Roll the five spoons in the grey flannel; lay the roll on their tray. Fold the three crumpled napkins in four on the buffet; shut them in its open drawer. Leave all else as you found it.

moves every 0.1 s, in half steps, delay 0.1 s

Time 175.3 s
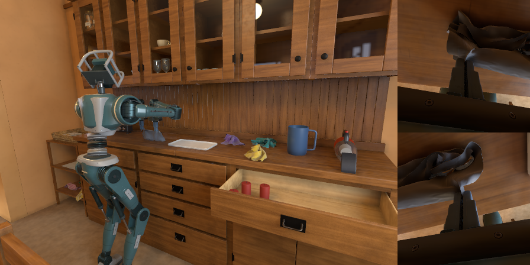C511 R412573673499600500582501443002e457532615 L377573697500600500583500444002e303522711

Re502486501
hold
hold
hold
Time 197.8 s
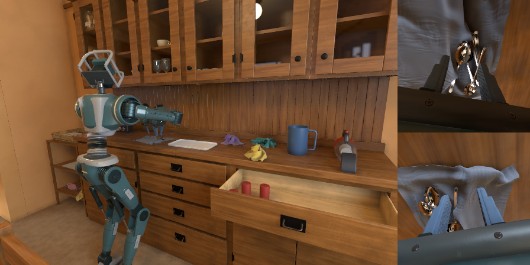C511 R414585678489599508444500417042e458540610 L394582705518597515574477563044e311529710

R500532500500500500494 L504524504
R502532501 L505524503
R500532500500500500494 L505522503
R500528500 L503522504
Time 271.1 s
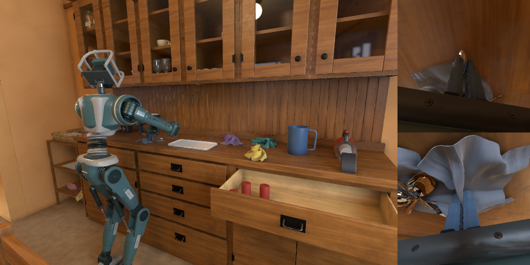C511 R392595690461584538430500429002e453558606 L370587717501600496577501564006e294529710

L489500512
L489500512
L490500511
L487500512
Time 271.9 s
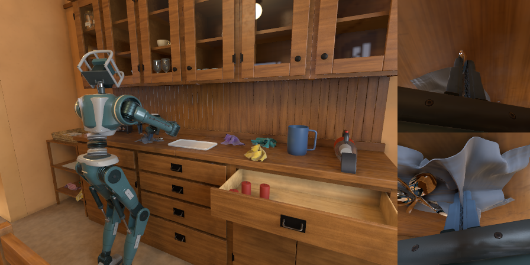C511 R392595690461584538430500429002e453558606 L366587720501600497577501564006e292529710

L489500512
L487500512
L487500513
L487498513
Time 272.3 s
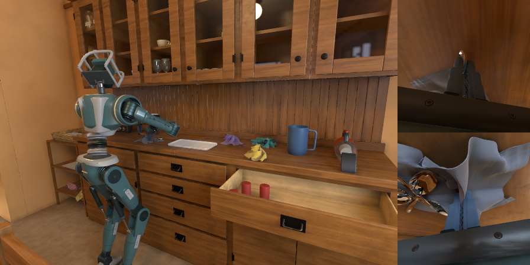C511 R392595690461584538430500429002e453558606 L364587721501600497577501564006e290529709

L492498512e496492500
Le497488501
hold
hold
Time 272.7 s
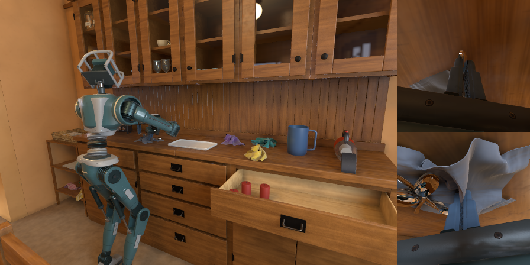C511 R393595690461584539430500429002e453558606 L363587723501600497577501564006e289528709

L499498502
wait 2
L496498504
L495498506
L494498508
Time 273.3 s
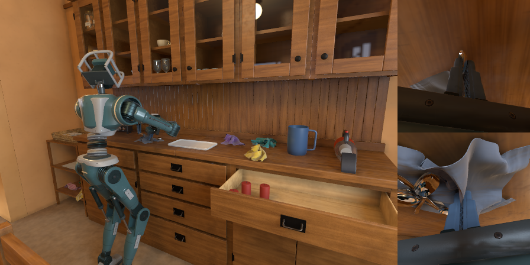C511 R393595690461584539430500429002e453559606 L363587723501600497577501563006e289528709

L492498512
L492498512
L489500512
L489500512
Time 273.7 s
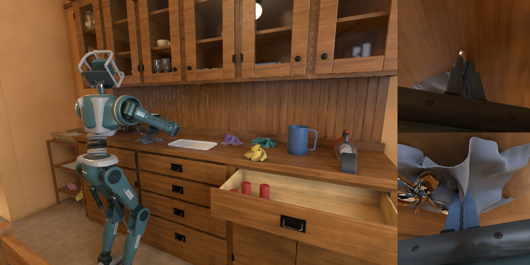C511 R392595690461583539430500429002e453559606 L362587724501600496578501563006e288528709

L488498514
L487498516
L493498510
L490498511
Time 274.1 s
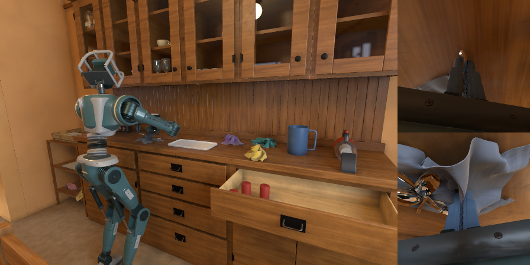C511 R392595690461584539430500429002e453559606 L360587726501600497577501563006e287528709

L489498512
L489498512
L495498506
L495498506
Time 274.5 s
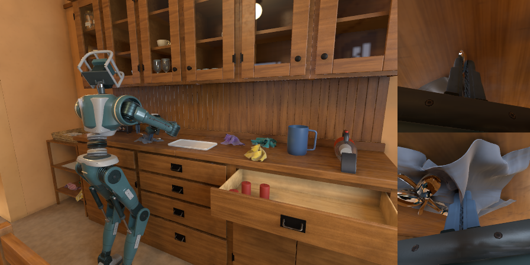C511 R393595690461584538430500429002e453559606 L359587728501600497577501564006e286528709

L495500506
L496500504
hold
hold
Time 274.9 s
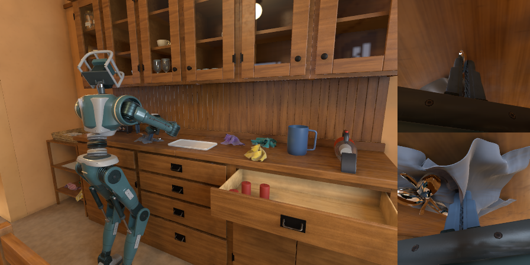C511 R393595690461584539430500429002e453559606 L358587728501600497577501564006e286528709

L498498504
L495498506
L492498507
L490500511
L489500512
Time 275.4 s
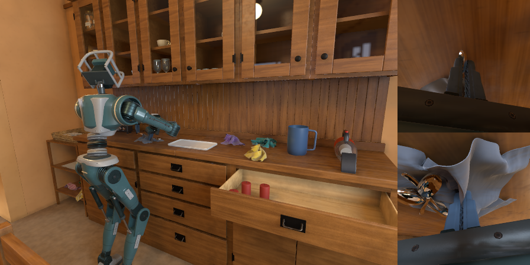C511 R392595690461584539430500429002e453559606 L358587729501600497577501563006e285528709

L489498512
L487498513
L486498515
R500500500500500500500 L500500500500500500500
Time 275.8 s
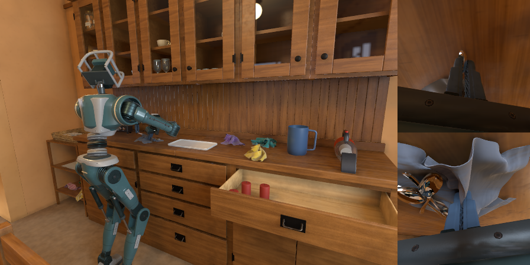C511 R392595691461583539430500429002e453559606 L356587730501600496578501563006e284528709

L504500497502500501500
hold
L501498498500500500500
hold
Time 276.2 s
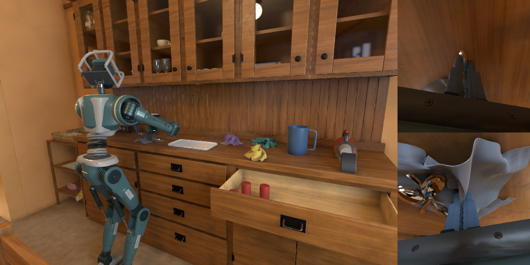C511 R392595691461583539430500429002e453559606 L356587730501600497577501563006e284528709

hold
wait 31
L499500502
L497500505
L495500506
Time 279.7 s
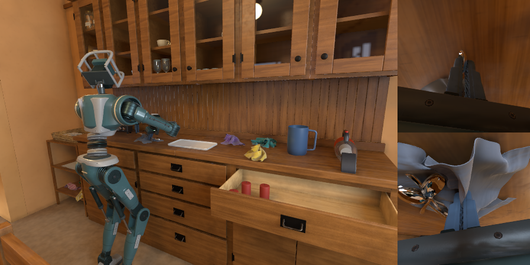C511 R392595691461583539430500429002e453559606 L356587730501600497577501563006e284528709

L493500505
L492500507
L494500508
L493500510502498501500
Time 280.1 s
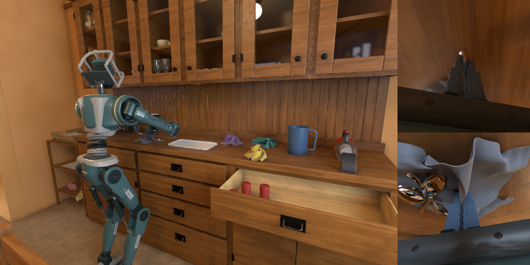C511 R392594691461583539430500429002e453559606 L355587731501600497578501563006e284528708

L491498509
L490498511
L490498511
L487500512
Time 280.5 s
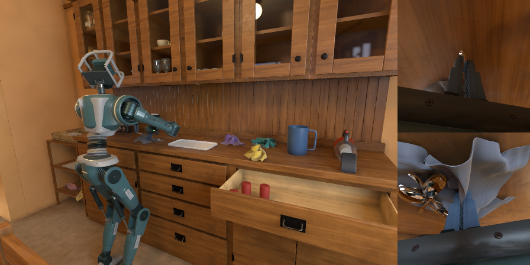C511 R391594691460583539430500429002e452559606 L354587732501600497577501563006e283528708

L487500513
L491498509500500500500
L494498508
L492500507
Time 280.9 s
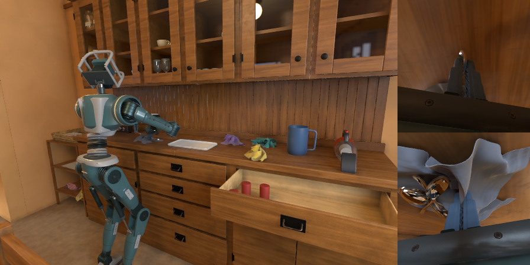C511 R391594691460583539430500429002e453559606 L353587734501600497577501564006e282528708

L491500509
L490498511
L489498512
L489500512
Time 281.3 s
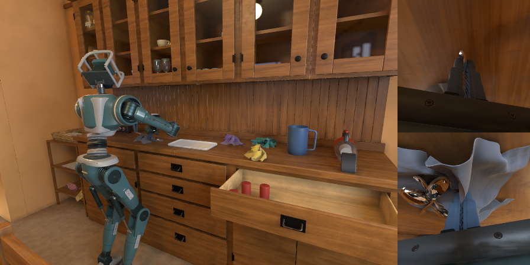C511 R391595691460583539430500429002e452559606 L351587735501600497577501564006e282528708

L492500507
hold
L496498504
hold
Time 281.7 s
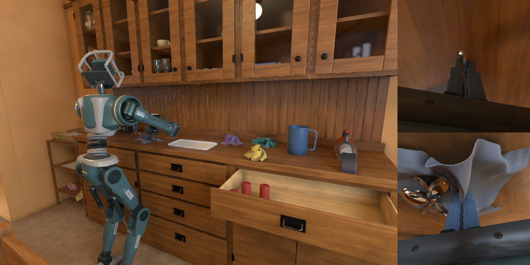C511 R391594691460583539430500429002e453559606 L350587736501600497577501564006e281528708

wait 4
L496500504
L492500507
L488500510
L487500512
L487498512
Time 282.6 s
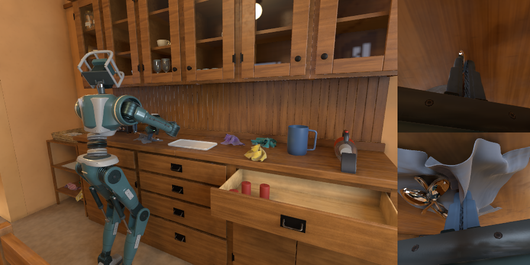C511 R391594691460583539430500429002e452559606 L350587737501600497577501564006e281528708

L490498511
L487500512
L487500512
L492500507
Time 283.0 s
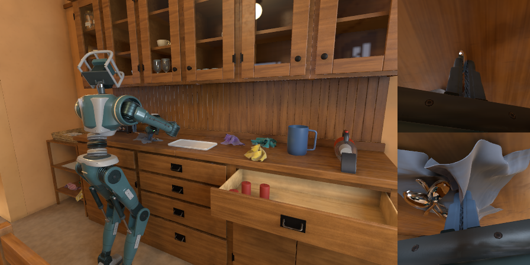C511 R392595691461583539430500429002e453559606 L347587739501600498577501564006e280528707

L492500507
L492500507
L492500507
L491500509
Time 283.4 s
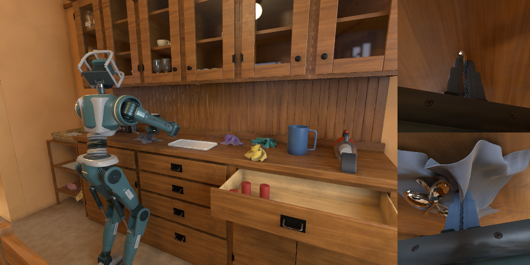C511 R392595691461583539430500429002e453559606 L346587740501600497577501564006e279528707

L491500509
L491498509
L490498511
L487500512
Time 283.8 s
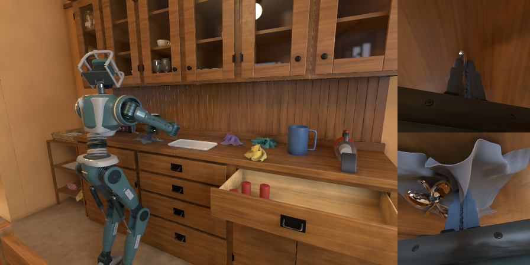C511 R391594691460583539430500429002e453559606 L344587742501600497577501564006e278528707

L487500512
L487498513
L487498513
L492500507
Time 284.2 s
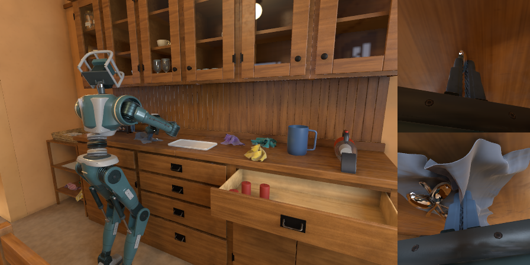C511 R392595691461583539430500429002e453559606 L342587744501600497577501564006e278528707

L492500507
L492500507
L494500508
L494500508
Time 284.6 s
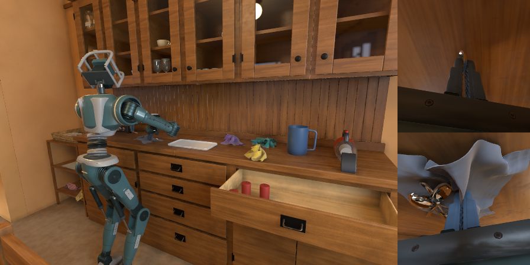C511 R392595691461583539430500429002e453559606 L340587746501600498577501564006e277528706

L493500505
L494500504
hold
hold
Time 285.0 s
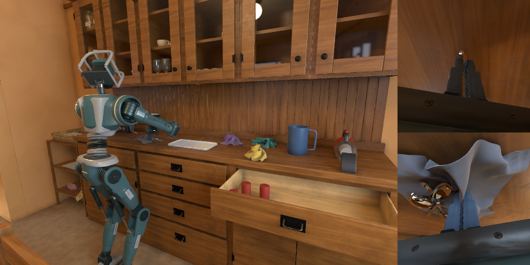C511 R392595691461583539430500429002e453559606 L339587747501600498577501564006e276528706

R500500500500500500538
L501500498496500503500
L497500496492498507500
L497502492488496514500
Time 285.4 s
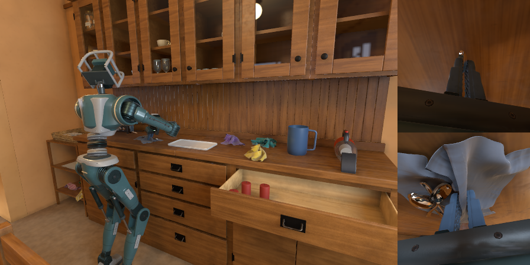C511 R392595691461583539430500429016e453559606 L339587747500600497577502564006e277528706

L496504489483496521500e541492512
L495504488478496525500
L493502487476494526500
L494504486476494526500
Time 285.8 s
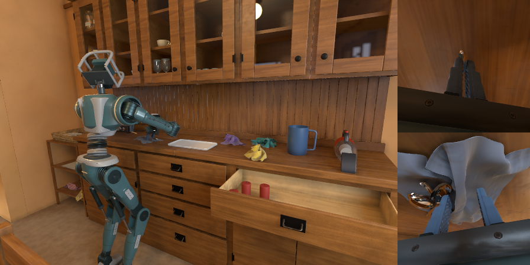C511 R392595691461583539430500429040e453559606 L338588745486598484573521565006e286527709

L494504486476494526500
L494502486478494527500
L494500486478494527500
L496502487476494526500e572508498
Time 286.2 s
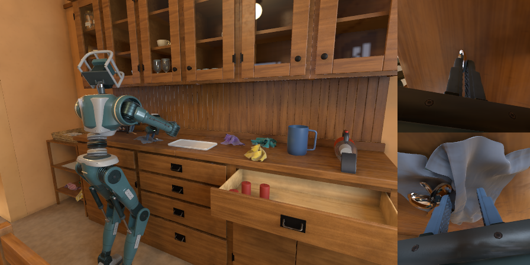C511 R392595691461583539430500429040e453559606 L336588742469589466564546562006e298529710

L496502487477496524500e574490495
R501498498 L496504489484496519500e559488494
R503494499 L496506494493498510500e531494496
R504492497 L495514493
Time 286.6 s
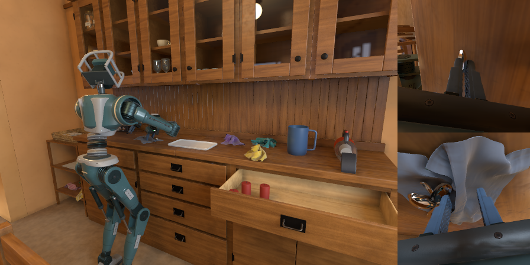C511 R392595691461583539430500429040e453559606 L336589739456576452552565555006e313528710

R504490497 L493518492499500502500
R504492497 L493516492
R503492499 L496512494
hold
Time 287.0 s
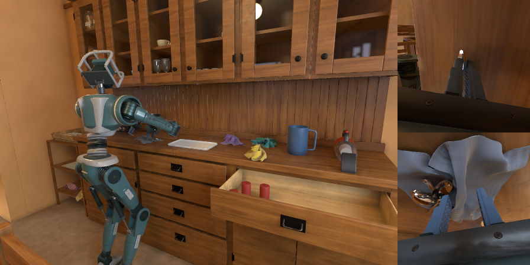C511 R393593690461583539430500429040e454558606 L334592737454574450550567555006e313529709

hold
hold
L499502502
L499504502
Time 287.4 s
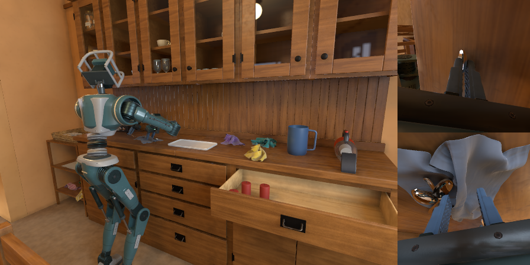C511 R393592690461583539430500429040e454558606 L334593737455574450550567555006e313530709

L500506500
L501506498
L500506500
L500504500501500498500
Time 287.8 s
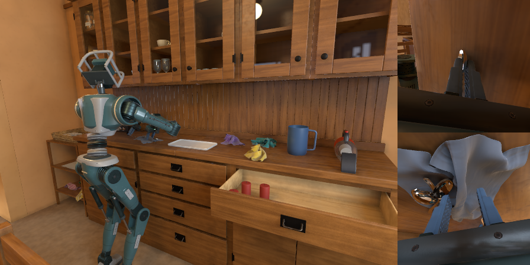C511 R393592690461583539430500429040e454558606 L334594737455574450550567555006e313530709

L500504500
L500506500
L500506500
L500506500
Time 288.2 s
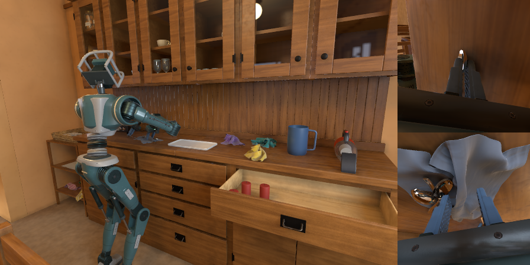C511 R393592690461583539430500429040e454558606 L334595737455575451550567555006e313531709

L500500500
hold
hold
hold
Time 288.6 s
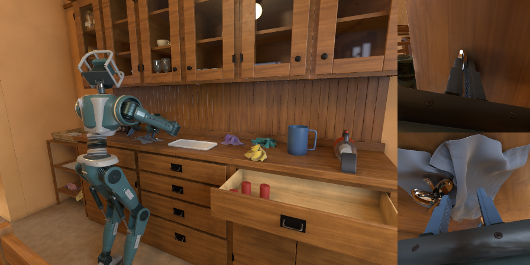C511 R393592690461583539430500429040e454558606 L334595737455575451551567555006e313531709

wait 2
L500498500
L500494500500498500514
L501492503
L501492503500500500500
hold
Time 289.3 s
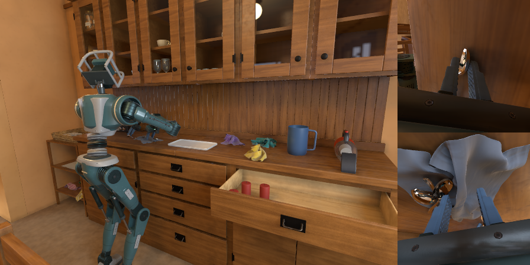C511 R393592690461583539430500429040e454558606 L334594737456575450550567555019e313530709

L502498501
L501498503
hold
L502500501
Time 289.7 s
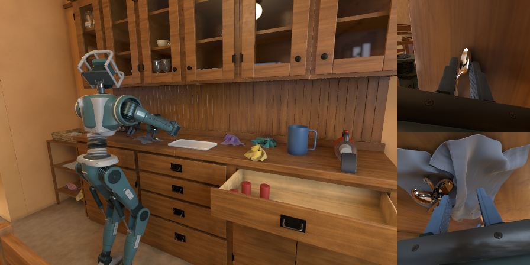C511 R393592690461583539430500429040e454558606 L334593738455575450550567555020e313530709

hold
hold
hold
hold
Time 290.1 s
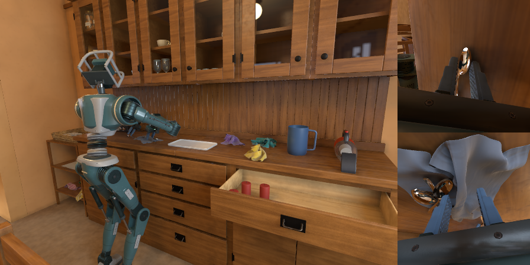C511 R393592690461583539430500429040e454558606 L334594738455575451550567555020e314530709

hold
R501496498 L501496503
R504492497 L504492504
R507488495 L509486509
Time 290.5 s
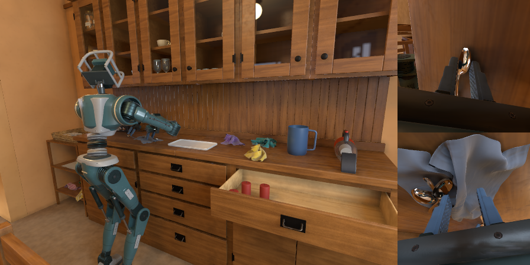C511 R393592690461583539430500429040e454558606 L335593738455575450550567555020e314530709

R508486493 L510482512
R509484491498500499500 L512482511503500499500
R511484492497498496500 L513482509504498497500e510484498
R513482491493496492500 L516482504512496490500
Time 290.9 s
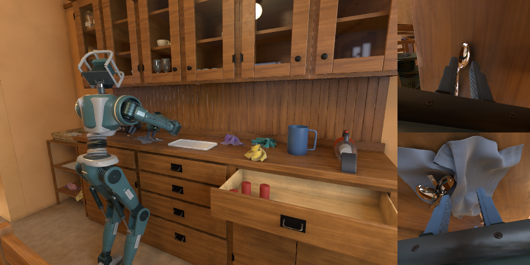C511 R395588688461584538430500429040e455556605 L337589740456575451551566556020e318529709

R518478491488496489500 L521480497521494486500
R521476490485494486500 L523478494525490481500
R523478489484492483500 L528478494526490479500
R525478490483494485500 L530476495524490479500
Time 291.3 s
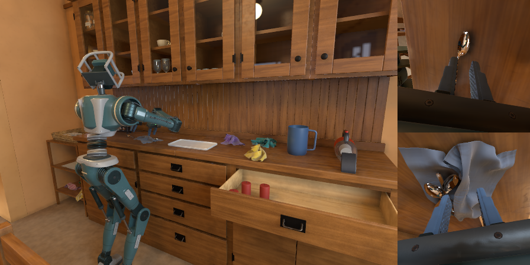C511 R399584686468590529433500426040e456551608 L342585740467586462554550568020e308522710

R525476490483494485530 L528476494524490479540
R524478492483494485500 L526476493523492480540
R521482493487494487500 L526480488519494485540
R520486496490496488500 L531486482514496489536
